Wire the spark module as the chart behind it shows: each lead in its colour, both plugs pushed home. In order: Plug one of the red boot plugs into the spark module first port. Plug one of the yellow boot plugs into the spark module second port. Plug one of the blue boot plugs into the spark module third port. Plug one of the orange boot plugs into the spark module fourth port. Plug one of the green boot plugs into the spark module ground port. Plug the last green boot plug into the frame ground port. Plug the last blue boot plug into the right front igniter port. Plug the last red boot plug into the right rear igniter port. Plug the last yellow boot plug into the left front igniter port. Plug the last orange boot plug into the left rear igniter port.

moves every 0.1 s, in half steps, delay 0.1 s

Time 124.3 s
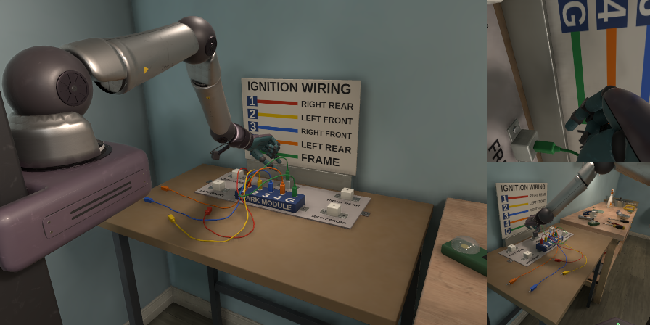C520 R522603536567573485532490594026t515518624i515575625m507543574r490541566l478539559e473501456

R406440477511506540500
R398458473513508544500
R395472471513508544500e517446463
R392486472514508545500
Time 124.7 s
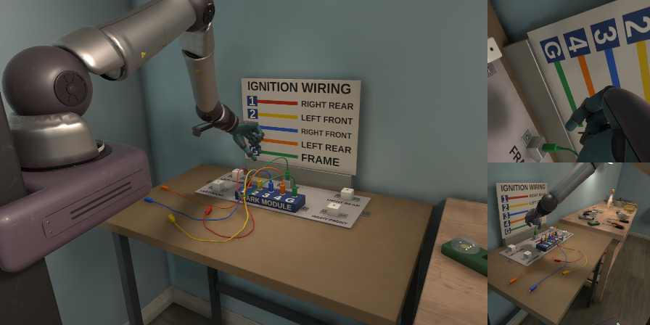C520 R502592532545588489538492592026t515518624i515575625m507544574r490541566l478539559e474482449

R393494470514508545500
R393498470514508545500
R393504470516508543500
R391506470516506543500
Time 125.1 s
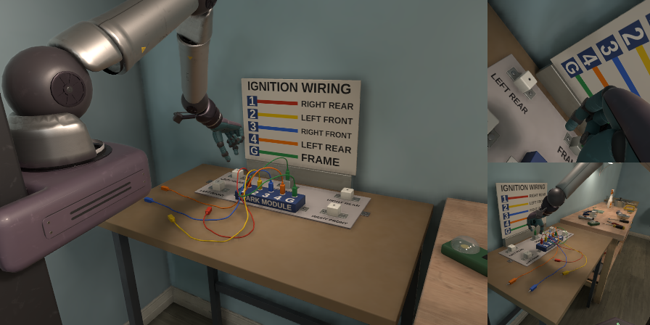C520 R485592528523597495543494590026t515518624i515575625m507544574r490541566l478539559e477478445

R392512469517506542500e534510477
R393514470518506543500e542526479
R395520468518508543500e551544480
R396526470518508543500e556562481
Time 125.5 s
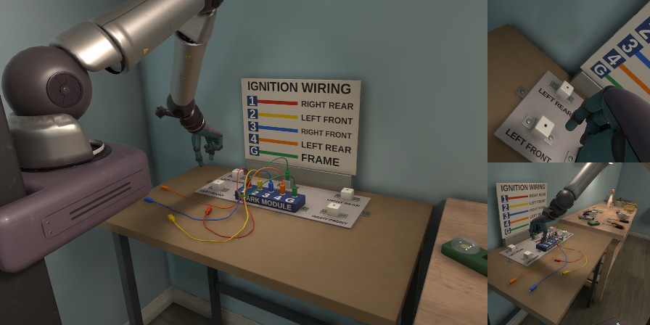C520 R464594523497600505548497588026t515518624i515575625m507544574r490541566l478539559e482479441

R397534468518508543500e560586482
R401544470520506541500e568616478
R405552474521506542500
R414564480522508541500
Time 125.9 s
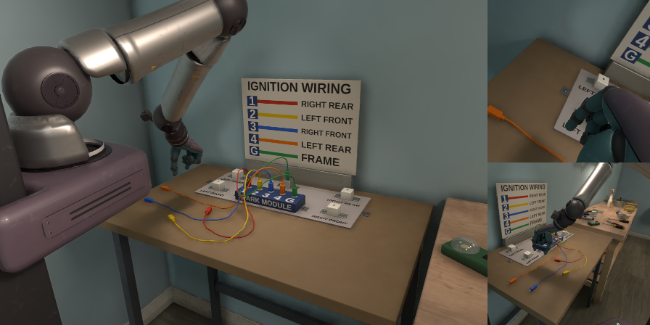C520 R442601518470594518553501585026t515518624i515575625m507544574r490541566l478539559e495499436

R423572484522508541500
R434570492522508538500
R448560500521506535500
R465542504517504527500
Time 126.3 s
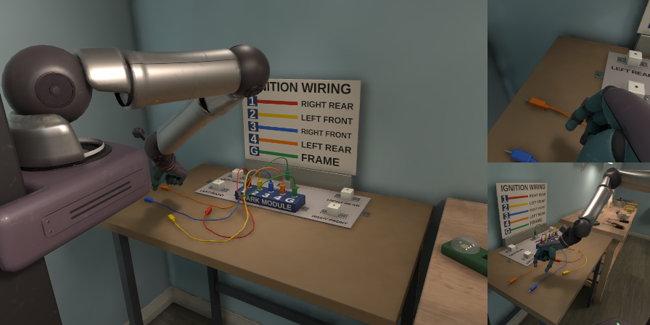C520 R428613517449580531556503583026t515518624i515575625m507544574r490541566l478539559e501529430

R480528503512504518500
R490514503507502510500
hold
hold
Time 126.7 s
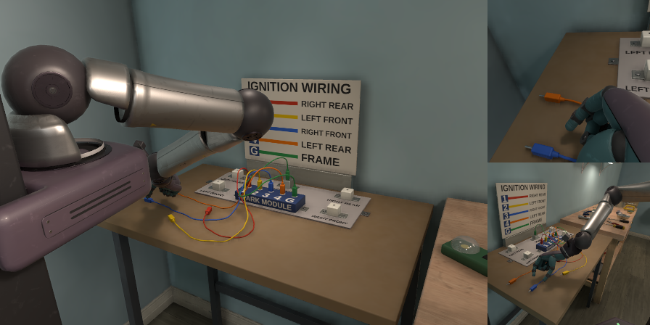C520 R424617518442572537557504582026t515518624i515575625m507544574r490541566l478539559e501540425

hold
hold
R492508501t500505500i500495500e495512504
R484518508e486520512
R476526512i500495500e480528518
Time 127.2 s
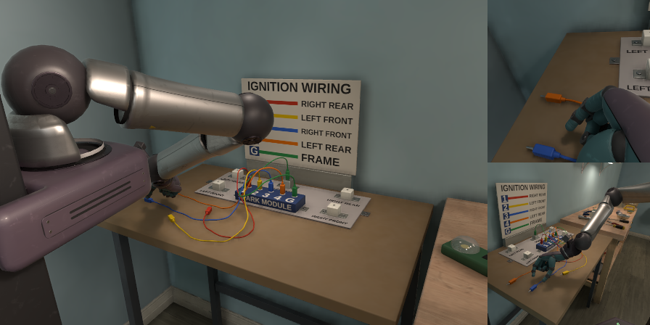C520 R424618518441572538557504582025t515519624i515575625m507543574r490541566l478539559e500541425

R475530514t500504500i500495500e476528520
R480526510i500495500e479526515
R485518507t500503500i500495500e486518509
R493510503t500504500i500495500e492510504
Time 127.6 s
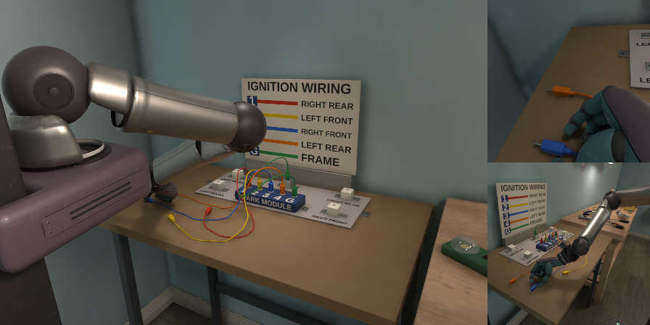C520 R420623521441572538557504582016t515525624i515568625m507543574r490541566l478539559e497546428

Rt500504500i500495500e496504502
Rt500504500i501495500
Rt500504500i501495500
Rt500504500i501495500
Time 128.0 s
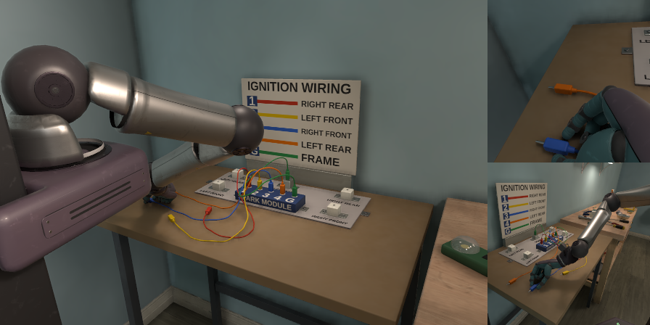C520 R419624521441572538557504582009t515529624i516562626m507544574r490541566l478539559e496547429

Rt500504500i500495500
Rt500504500i500495500
Rt499500500i500499500
Rt500505499i501494498r500500499
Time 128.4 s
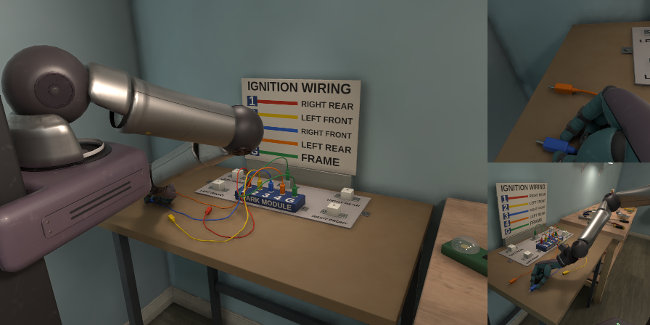C520 R419624521441572538557504582004t515532625i516558626m507544574r490541566l478539559e496547429

Rt501511496i502489495m500500497r500500497l500500497
Rt501510497i501490496l501500497
R501496498t500506498i500495498m500500497r500500497
R501486498m500500497r500500497l501501498
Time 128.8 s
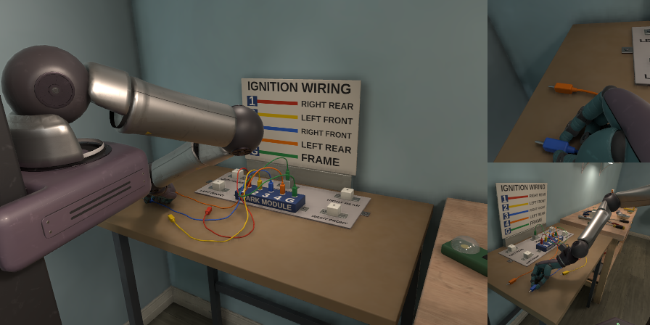C520 R419624521441572538557504582002t515533624i516557625m507544572r490541564l478539557e496547429

R504472498498498499500m500500497l500500498e509474504
R514446495495498496500m500500497r500500497l500500498e517440510
R529426491494498491500m500500497r500500497l500500498e522408514
R559426483490496483500e529374508
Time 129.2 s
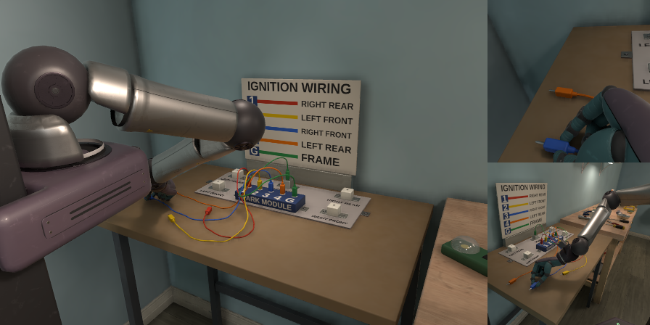C520 R420620521442573537557504582003t515533624i516557625m507544568r490541561l479540555e497543429

R589440476485494477500m500500497r500501498l500501498e526354502
R613450470483492473500t501508498i501493498m500501498
R619452468481492472500t501509497i501491497m500501498r500501498
R618452467481492472500t502511497i502490497m500501498r500501498l500501499
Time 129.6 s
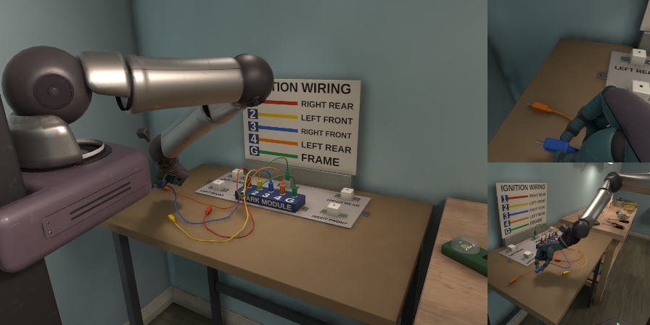C520 R434609517451582529555503583003t515533624i516557625m507544565r490541559l478541553e502519430

R617452468481492469500t501512497i502488496l500501499e477346491
R617450468482492470500t501513496i502487495l500501499
R617450468482492470500t501514496i502486495r500501499
R617450468482494470500t501511496i502488495m500500499
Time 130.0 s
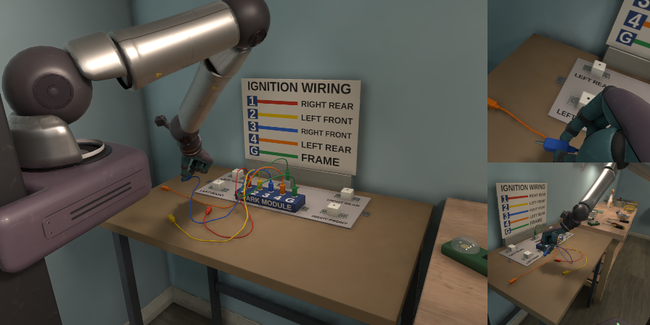C520 R456601511465592517551503586002t515534624i516557625m507545563r490542557l478542551e500492427

R614450469483494468500t501510497i502490496
R614448469483492468500t501511497i502488496
R614448469483492468500t501507498i501493498
R615448470483492468500t501506498i501495498m500500501
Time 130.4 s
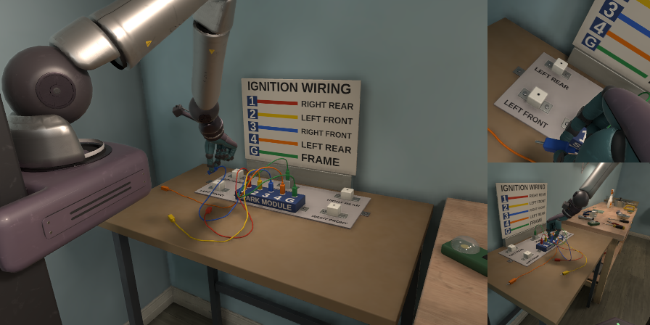C520 R477593506483598506548503588003t515533624i516556625m507545563r490543556l478542551e488470427

R615450470483494468500r500500501
R617452468485494467500l501500501
R615454467486492468500i501493498m500499501
R618458467486492468500i500494499
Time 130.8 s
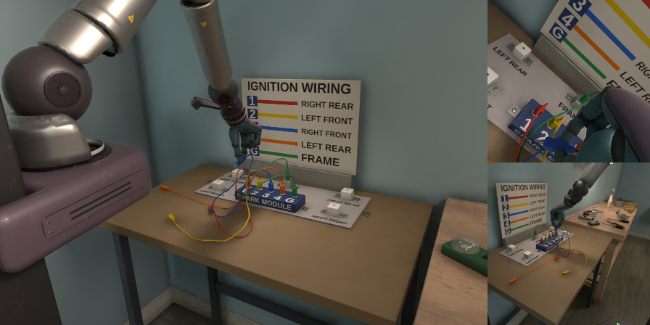C520 R499584500502600496545502589003t515533624i516557625m507545564r490543557l478542551e473458430

R619464465486492468500
R621472466485494467500i501494498
R620480463485494467500i501492497
R620496463486492468500e532524503
